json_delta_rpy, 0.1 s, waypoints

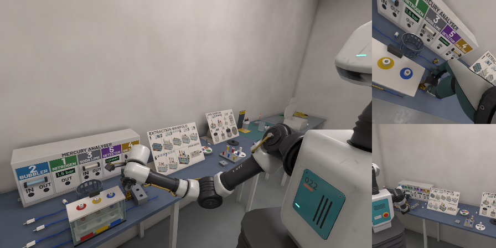R 508 -450 157, 0 -1 -100, 42 -91 1, 14, tips 16 31 124, 24 60 126, 6 61 125, -10 43 56, -22 41 51. Base. Camera 398 223 685, -19 -93 -33, -98 17 7

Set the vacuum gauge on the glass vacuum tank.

{"arm": {"position": {"x": -0.9, "y": -1.5, "z": 2.0}, "rotation": {"roll": 0.2, "pitch": 0.4, "yaw": 0.0}, "grip": 0.00, "thumb": {"thumb_x": 3.0, "thumb_y": 21.9, "thumb_z": -7.7}, "index": {"index_x": -2.5, "index_y": -14.0, "index_z": -5.0}, "middle": {"middle_x": 0.0, "middle_y": -9.0, "middle_z": -3.6}, "ring": {"ring_x": -0.3, "ring_y": -0.5, "ring_z": -0.4}, "little": {"little_x": 0.6, "little_y": -0.5, "little_z": 0.8}}, "base": {"forward": -0.3, "left": 0.0, "turn_left": 0.1}}
